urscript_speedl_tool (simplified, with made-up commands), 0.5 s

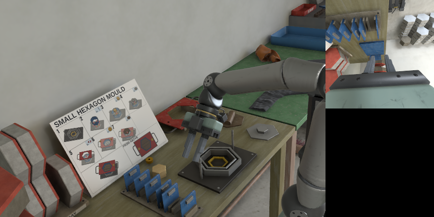R 11 642 904, -43 76 -49, 75 0 -66, 28. Base. Camera 1660, -5 46 88, 99 11 0

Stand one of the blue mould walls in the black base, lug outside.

speedl(in_tool([0.058, 0.000, 0.068, 0.00, 0.00, 0.00]), a=5)
rq_move(191)
set_base([0.000, 0.000, 0.000])
